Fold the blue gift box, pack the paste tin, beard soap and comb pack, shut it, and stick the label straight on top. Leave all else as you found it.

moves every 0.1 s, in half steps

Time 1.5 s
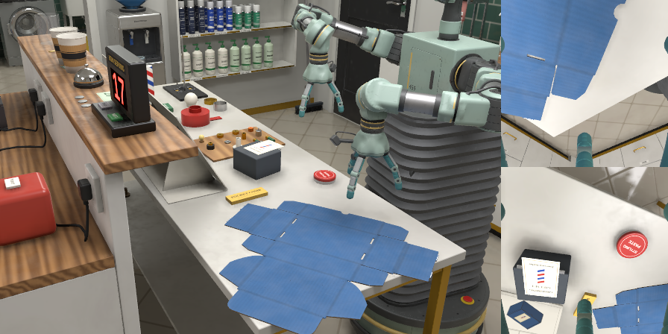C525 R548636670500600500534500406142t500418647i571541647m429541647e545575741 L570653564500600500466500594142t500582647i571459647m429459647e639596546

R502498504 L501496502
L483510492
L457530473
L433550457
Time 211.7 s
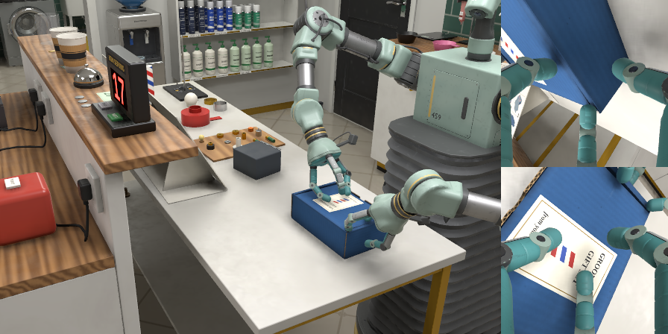C525 R552658560533572439422485440048t500468647i528516647m473516646e540565645 L562663525461572558540570441062t500540647i535480647m465489647e654631481

R499426518t500483500i514509500m485508501e518454531 L527372451t500525499i522487499m468485497
R494414540t500477500i520512500m479512500e517452558 L532364449t500523500i522487500m478477500
R487420569t500475500i523513500m477513500e513462584 L532362444t500526500i518489501m483476501
R477434591t500477500i524514500m476514500e507478606 L526386454i515491500
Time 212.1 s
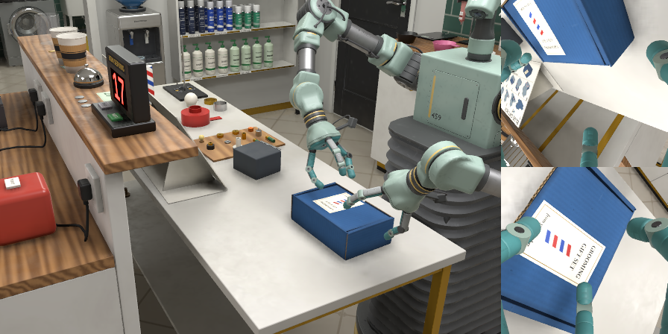C525 R551648563532572439422484440086t500448647i544525647m456525647e543557654 L566646517461572557541569441122t500568647i559466647m435471646e657619477

R473444603t500474499i521512500m480512500e504494618 L516428471t500508500m497492500
R471448607t500483500i516509499m484509499e508500623 Lt500503499
R473448608e513506623
R473450608t500497499e518512621 Lt500501500
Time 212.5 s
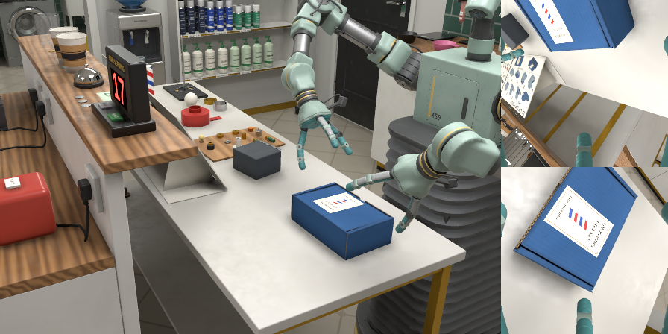C525 R546637581532572439422484440142t500419647i570540647m430540647e545556674 L568634512461572558541569441142t500582647i571459647m429459647e658615476

R475448607e521516617
R479458590t500499500e520518594 Lt500499500
R486472558 L501496502
hold
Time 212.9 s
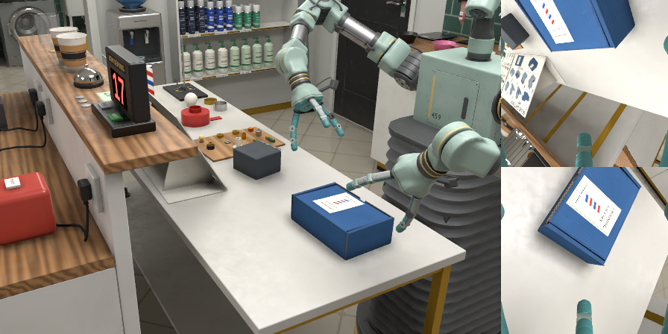C525 R542630596532572438422484440142t500418647i571541647m429541647e548558691 L568634513461572558541569441142t500582647i571459647m429459647e658614476

hold
hold
hold
R517508464
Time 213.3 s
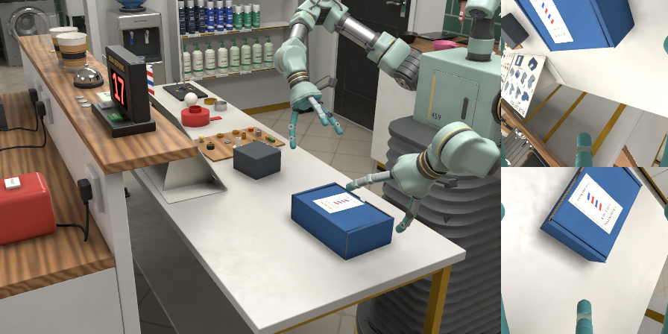C525 R542630597533572439422484440142t500418647i571541647m429541647e549558692 L568634512461572558541569441142t500582647i571459647m429459647e658614476

R532520429
R543532398
R547536388
R548536385
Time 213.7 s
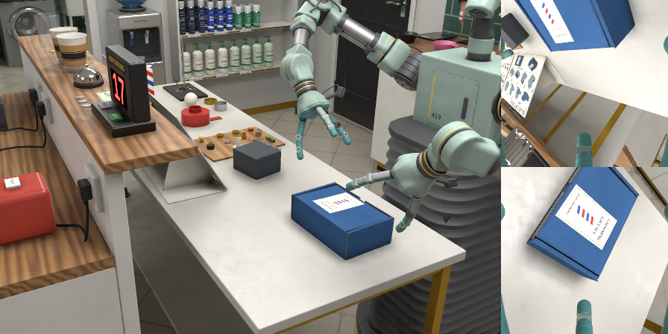C525 R547635584533572439422485440142t500418647i571541647m429541647e545557679 L568634512461572558541569441142t500582647i571459647m429459647e658614476

R550534386
R549534389
R548534391
R541538405e499514383
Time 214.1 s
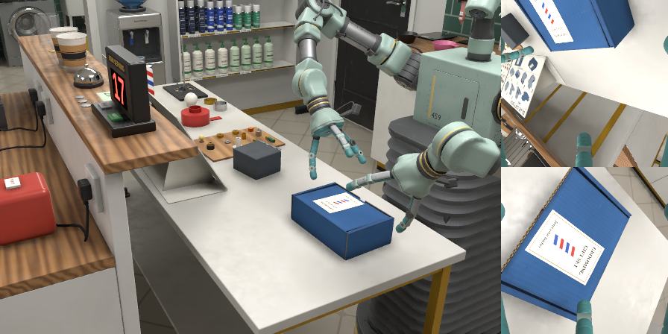C525 R554641565533572439422485440142t500418647i571541647m429541647e543557659 L568634512461572558541569441142t500582647i571459647m429459647e658614476

R534540424e499518400
R527540447e499522424
R520540465e497526443
R512538482e494526461
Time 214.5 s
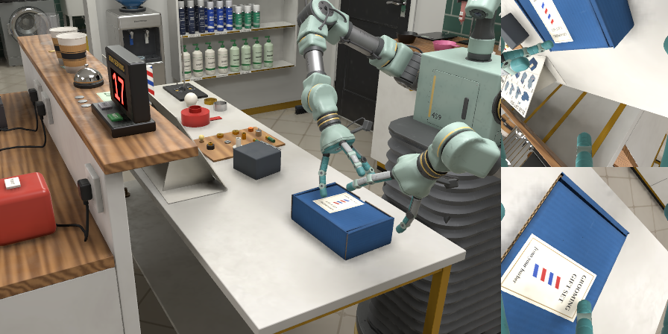C525 R559647554533572439422485440142t500418647i571541647m429541647e543560645 L568634512461572558541569441142t500582647i571459647m429459647e658614476

R506534493e493526475
R502526499e493522484
R501518502e495516489
Re496512491
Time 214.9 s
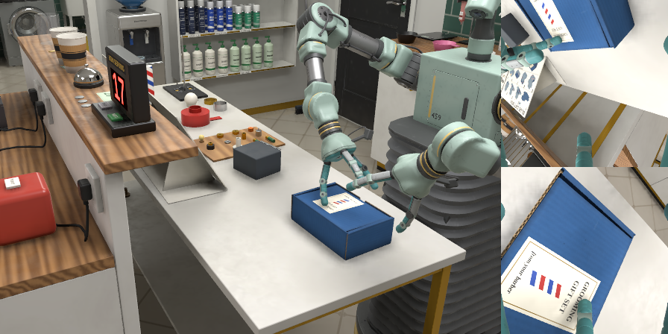C525 R560652553532572439422484440142t500418647i571541647m430541647e542562642 L568634512461572558541569441142t500582647i571459647m429459647e658614476

hold
hold
R503504501
R503496501m497500499
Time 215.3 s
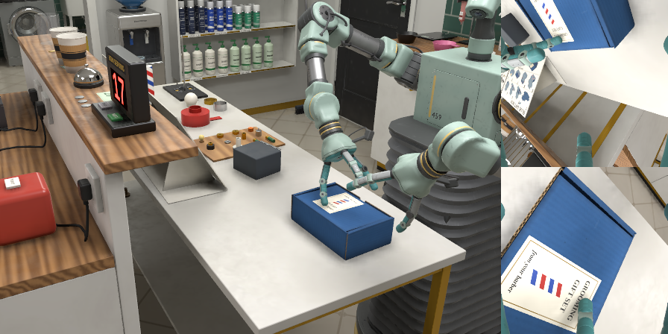C525 R560652553531573439422483440142t500418647i571541647m431541647e543562641 L568634512461572558541569441142t500582647i571459647m429459647e658614476

R503486503m496500499
R503470503
R501450508m497499499
R492432532m500499500
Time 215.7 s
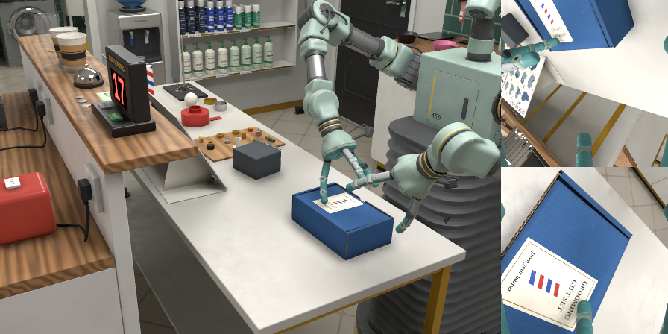C525 R560649553532572439422484440142t500418647i571541647m428541646e544559642 L568634512461572558541569441142t500582647i571459647m429459647e658614476

R483422560m501500500
R470430585
R462444602
R457458611e504490612
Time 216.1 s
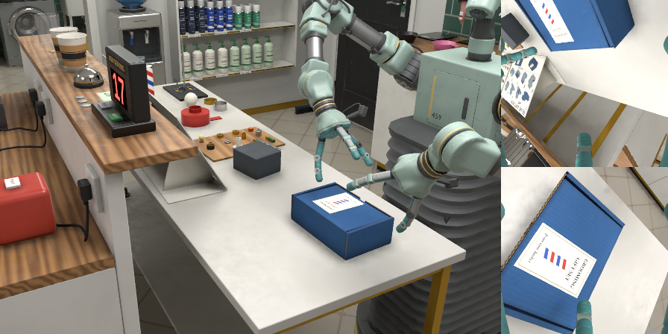C525 R556638564532572439422484440142t500418647i571541647m429541647e547551655 L568634512461572558541570441142t500582647i571459647m429459647e658614476

R455468616e498508623
R453472617e496524631
R451474618e500532629
R454474619e506538627
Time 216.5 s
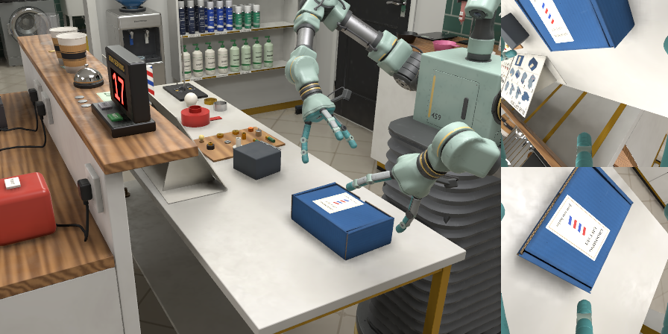C525 R548633582533572439422484440142t500418647i571541647m429541647e547553676 L568634512461572558541569441142t500582647i571459647m429459647e658614476

R455476612e508542617
R468482582e506534583
Re503522540
hold
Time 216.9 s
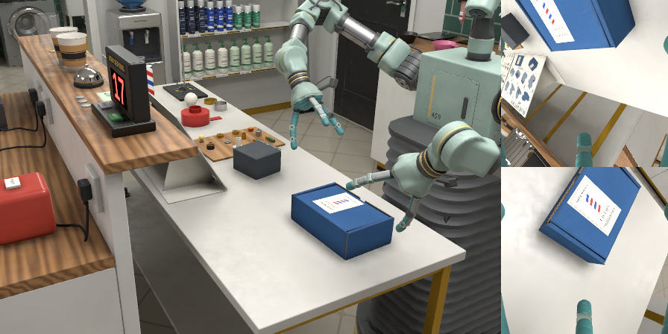C525 R542630597533572439422484440142t500418647i571541647m429541647e548558692 L568634513461572558541569441142t500582647i571459647m429459647e658614476

hold
hold
hold
hold
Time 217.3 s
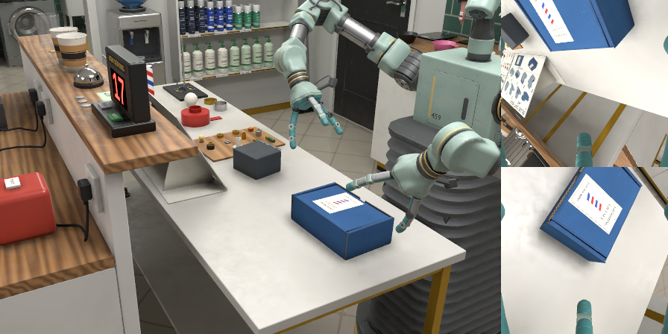C525 R542630597533572439422484440142t500418647i571541647m429541647e548559693 L568634512461572558541569441142t500582647i571459647m429459647e658614476

hold
hold
hold
hold
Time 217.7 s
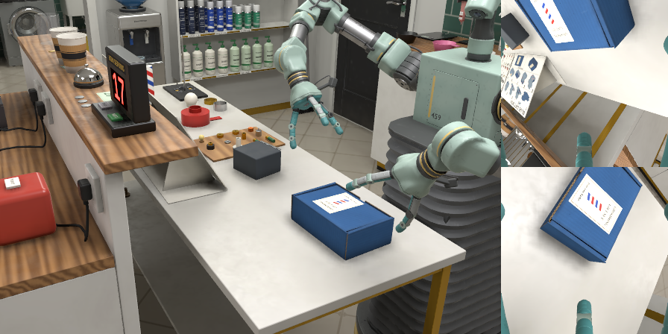C525 R542630597533572439422484440142t500418647i571541647m429541647e548559693 L568634512461572558541569441142t500582647i571459647m429459647e658614476

hold
hold
hold
hold
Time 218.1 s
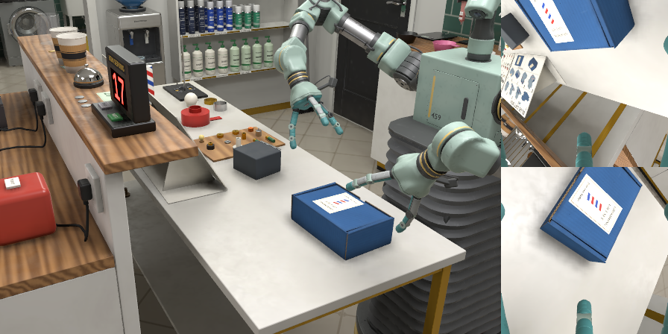C525 R542630597533572439422484440142t500418647i571541647m429541647e548559693 L568634512461572558541569441142t500582647i571459647m429459647e658614476

done
